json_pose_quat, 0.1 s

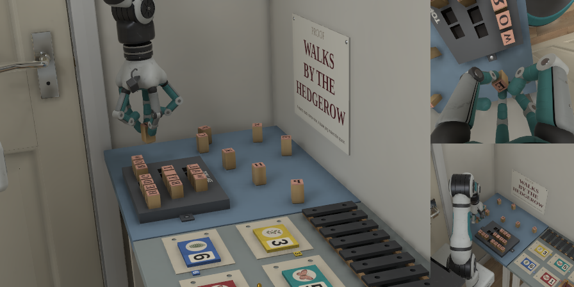R 484 276 85, 1 0 -100, -19 98 0, 16, tips 0 -23 147, 26 -9 108, 7 10 147, -7 10 146, -26 -8 108. Camera 107 -1126 559, 33 88 -34, 93 -37 -6
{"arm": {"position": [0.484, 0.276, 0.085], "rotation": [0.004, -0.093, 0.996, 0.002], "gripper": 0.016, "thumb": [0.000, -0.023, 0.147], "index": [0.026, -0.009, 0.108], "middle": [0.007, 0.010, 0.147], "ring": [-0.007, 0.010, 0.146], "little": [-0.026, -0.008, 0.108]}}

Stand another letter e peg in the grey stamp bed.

{"arm": {"position": [0.466, 0.232, 0.106], "rotation": [0.003, -0.271, 0.963, -0.003], "gripper": 0.001, "thumb": [0.000, -0.014, 0.143], "middle": [0.004, 0.003, 0.143], "ring": [-0.003, 0.003, 0.142], "little": [-0.026, -0.008, 0.109]}}
